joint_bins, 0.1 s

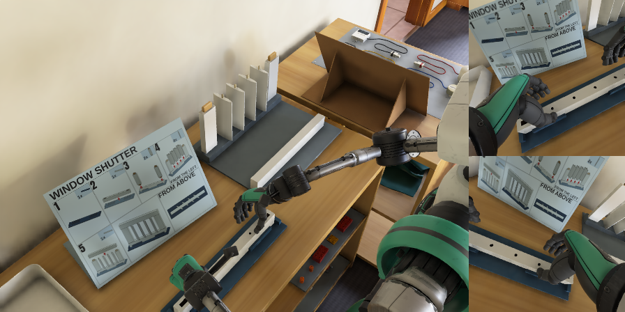R joints 61 4 -71 87 23 -79 82, 500 158 83, -6 30 -95, 100 -5 -8, 44, tips 15 17 124, 21 76 125, 4 76 125, -13 77 122, -27 78 109. L joints 21 83 -30 102 97 -33 7, 498 359 82, 0 -37 -93, -100 8 -3, 45, tips 15 -17 125, 21 -76 126, 4 -77 126, -12 -77 121, -28 -79 109. Torso joints 234. Base. Camera 39 787 1174, 43 -54 -72, -78 -63 0

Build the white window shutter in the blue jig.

130 135 133 132 132 128 122 116 128 128 128 128 128 128 128 128 128 128 128 128 128 128 128 136 120 128 128 115 120 138 119 128 128 128 128 128 128 128 128 128 128 128 128 128 128 128 128 128 128 128
